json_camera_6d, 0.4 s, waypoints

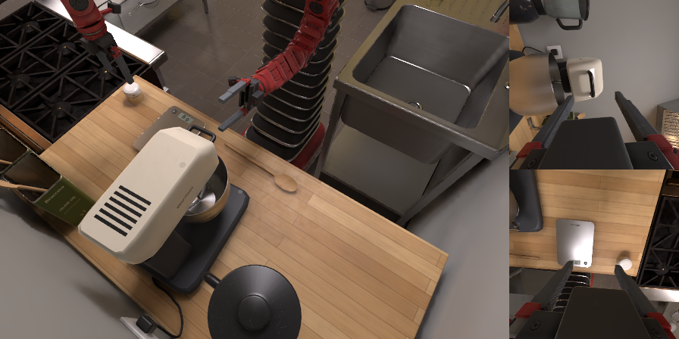R -391 -278 877, 4 48 88, -81 -49 30, 80. L -81 -144 788, -54 58 -60, 9 -67 -74, 80. Camera 890, -4 -48 -88
{"right": {"position": [-0.391, -0.278, 0.877], "rotation": [-0.580, 0.727, -0.367, -0.814, -0.495, 0.305], "gripper": 0.080}, "left": {"position": [-0.081, -0.144, 0.788], "rotation": [0.834, 0.457, -0.310, 0.094, -0.671, -0.736], "gripper": 0.080}}

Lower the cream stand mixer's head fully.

{"right": {"position": [-0.392, -0.278, 0.877], "rotation": [-0.580, 0.726, -0.368, -0.814, -0.495, 0.305], "gripper": 0.080}, "left": {"position": [-0.072, -0.156, 0.797], "rotation": [0.834, 0.456, -0.310, 0.099, -0.678, -0.729], "gripper": 0.080}}
